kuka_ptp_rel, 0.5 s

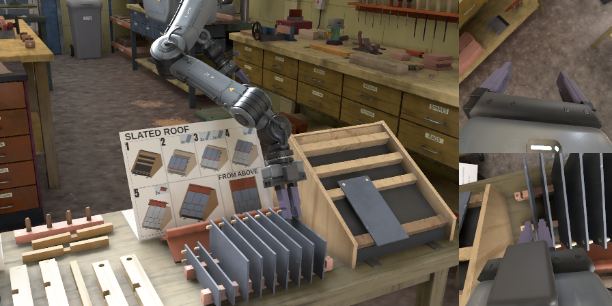R joints -49 26 57 80 -37 -38 90, 1 -787 110, 1 -47 -88, -100 -2 0, 16. L joints -3 74 -38 101 -15 -2 -147, 428 382 140, 55 -38 -74, -75 -61 -25, 94. Torso joints 545. Base. Camera -597 -1732 671, 39 85 -35, 91 -41 1

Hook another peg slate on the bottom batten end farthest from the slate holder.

R: PTP_REL {A1 -0.13, A2 -0.03, A3 0.29, A4 0.27, A5 -0.35, A6 -0.12, A7 0.18}
R: GRIP(0.0)
